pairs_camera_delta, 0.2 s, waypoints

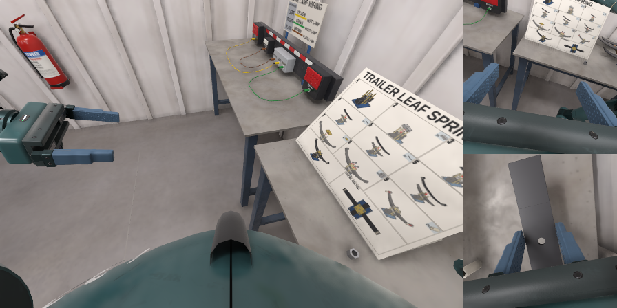R 684 19 535, -14 31 94, 94 -26 22, 44. L -231 -38 337, 89 0 45, 33 67 -66, 110. Base. Head 0 48. Camera 483, 0 -67 -74

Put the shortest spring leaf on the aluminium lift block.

R: position x=-1 y=-17 z=-20 rotation rx=+0.2 ry=+0.0 rz=+0.0 grip=-10 | L: position x=+0 y=+0 z=+0 | base forward=+0 left=+0 turn_left=+0.0 | head pan=+0.0 tilt=-0.1
